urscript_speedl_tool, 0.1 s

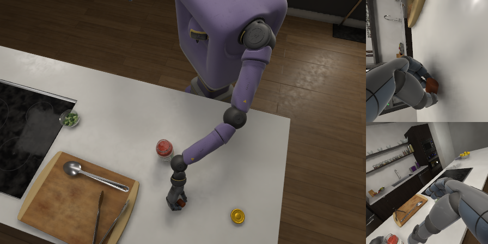R -152 496 724, 12 45 -89, -99 0 -14, 83, tips 17 -11 104, 26 92 107, 7 92 107. L -22 961 27, 48 73 -49, 72 -1 69, 22, tips 16 -20 106, 26 -57 107, 7 -57 107. Camera 982, -1 92 40, 100 1 0

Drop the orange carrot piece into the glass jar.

speedl(in_tool([0.000, 0.000, 0.000, 0.00, 0.00, 0.00]), a=5) # right
rq_move(0) # right
set_thumb([0.000, 0.000, 0.000]) # right
set_index([0.000, 0.000, 0.000]) # right
set_middle([0.000, 0.000, 0.000]) # right
speedl(in_tool([0.000, 0.000, 0.000, 0.00, 0.00, 0.00]), a=5) # left
rq_move(192) # left
set_thumb([0.000, 0.000, 0.000]) # left
set_index([0.000, 0.000, 0.000]) # left
set_middle([0.000, 0.015, 0.002]) # left
